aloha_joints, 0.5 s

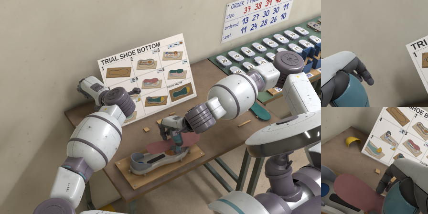R joints 133 29 -91 128 59 -92 105, 611 63 75, 0 10 -100, 100 -7 -1, 26, tips 25 26 133, 25 89 135, 8 55 80. L joints 125 56 -79 113 30 -75 80, 873 264 212, 52 3 -85, -81 -28 -51, 49, tips 21 -11 153, 21 -106 155, 8 -54 93. Torso joints 289. Base. Camera -260 717 1249, 61 -42 -67, -55 -84 3
[2.183, 0.983, -1.371, 1.976, 0.523, -1.311, 1.394, 0.41, 0.021, -0.011, 0.153, 0.021, -0.106, 0.155, 0.008, -0.054, 0.093, 2.317, 0.507, -1.593, 2.242, 1.034, -1.604, 1.837, 0.21, 0.025, 0.026, 0.133, 0.025, 0.089, 0.135, 0.008, 0.055, 0.080, 0.289, 0.000, 0.000, 0.000]

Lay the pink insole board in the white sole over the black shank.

[2.180, 0.982, -1.373, 1.975, 0.520, -1.310, 1.396, 0.41, 0.021, -0.010, 0.153, 0.022, -0.106, 0.155, 0.008, -0.054, 0.093, 2.307, 0.388, -1.606, 2.160, 1.046, -1.607, 1.818, 0.09, 0.025, 0.031, 0.131, 0.026, 0.082, 0.133, 0.008, 0.055, 0.079, 0.290, 0.000, 0.000, 0.000]
